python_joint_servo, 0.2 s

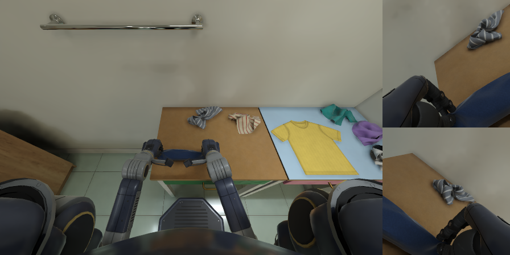R joints 24 -23 -47 119 -30 -57 20, 381 -67 844, 17 4 -98, 99 0 17, 0, tips 15 35 125, 24 49 125, 6 51 125, -10 43 56, -22 42 51. L joints -1 -23 -6 124 -7 -54 9, 383 161 843, 18 -3 -98, -98 -1 -18, 0, tips 16 -37 125, 24 -51 126, 6 -50 126, -10 -43 56, -22 -41 51. Torso joints 596. Base. Head 0 54. Camera 104 1 1448, 58 0 -81, 0 -100 0
right.servo_j([0.417, -0.401, -0.827, 2.072, -0.527, -0.993, 0.357])
right.gripper.move(0.000)
right.move_thumb(0.015, 0.035, 0.125)
right.move_index(0.024, 0.049, 0.125)
right.move_middle(0.006, 0.051, 0.125)
right.move_ring(-0.010, 0.043, 0.056)
right.move_little(-0.022, 0.042, 0.051)
left.servo_j([-0.025, -0.401, -0.112, 2.162, -0.127, -0.938, 0.158])
left.gripper.move(0.000)
left.move_thumb(0.016, -0.037, 0.125)
left.move_index(0.024, -0.051, 0.126)
left.move_middle(0.006, -0.050, 0.126)
left.move_ring(-0.010, -0.043, 0.056)
left.move_little(-0.022, -0.041, 0.051)
torso.move(0.596)
base.move(0.000, 0.000, 0.000)
head.move(0.002, 0.951)

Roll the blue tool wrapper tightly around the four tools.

right.servo_j([0.413, -0.409, -0.822, 2.071, -0.531, -0.984, 0.357])
right.move_thumb(0.016, 0.049, 0.120)
right.move_index(0.022, 0.043, 0.123)
right.move_middle(0.006, 0.046, 0.123)
left.servo_j([-0.025, -0.400, -0.111, 2.162, -0.124, -0.947, 0.156])
left.move_thumb(0.016, -0.050, 0.121)
left.move_index(0.023, -0.046, 0.124)
left.move_middle(0.006, -0.044, 0.123)
left.move_ring(-0.010, -0.044, 0.055)
head.move(-0.001, 0.951)
